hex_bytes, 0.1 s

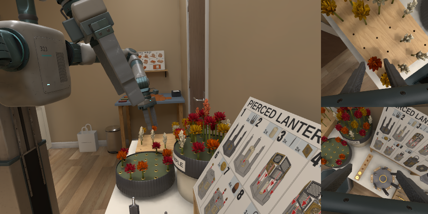R -71 58 396, 35 93 14, 37 0 -93, 128. L -63 367 1087, 18 98 -10, -49 0 -87, 53. Base. Camera 475, -1 23 97, 100 5 0

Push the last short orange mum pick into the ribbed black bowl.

8008008008008008000007FC800804800800800957800800800
